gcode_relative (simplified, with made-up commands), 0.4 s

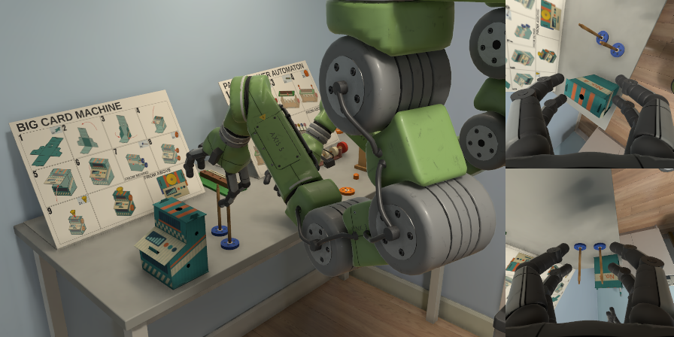R 564 -136 904, 23 60 -77, -94 35 0, 59, tips 18 -38 147, 18 38 146, -18 38 147, -18 -38 147. L 542 92 998, 57 -6 -82, -81 -23 -54, 76, tips 19 46 147, 18 -46 147, -18 -46 147, -18 46 147. Base. Camera -249 721 1426, 68 -64 -37, -69 -72 -3

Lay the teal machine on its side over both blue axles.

T1 G91 G1 X0.0 Y0.0 Z0.0 A0.0 B0.0 C0.0 S59.7
T2 G91 G1 X-14.5 Y25.2 Z-8.4 A-19.5 B1.9 C27.9 S76.1
